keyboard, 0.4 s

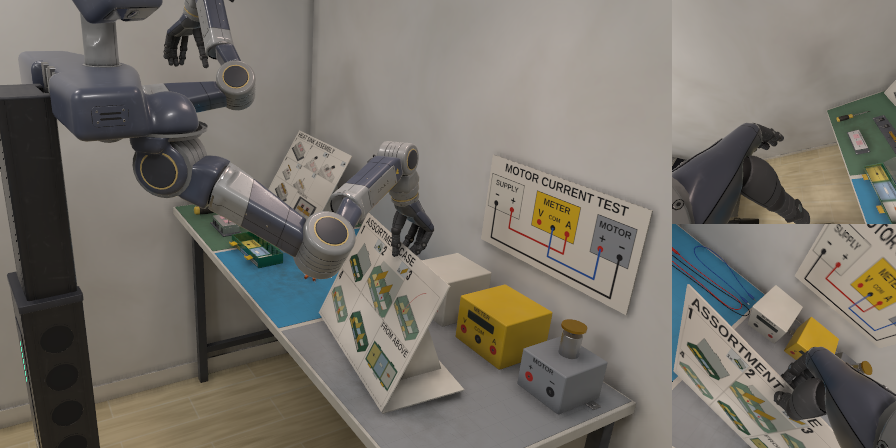R 167 551 1250, -29 95 -11, 81 30 50, 0, tips 16 41 124, 20 53 125, 2 50 124, -13 48 122, -27 49 110. L -386 209 1705, 7 100 1, 75 -5 -66, 96, tips 15 12 123, 21 -106 124, 4 -106 125, -13 -107 122, -28 -104 102. Base. Camera 811, 2 36 93, 100 -4 0

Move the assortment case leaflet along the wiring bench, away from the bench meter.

R> a39 r26 s14 i3 l8 middle 0 -1 -1
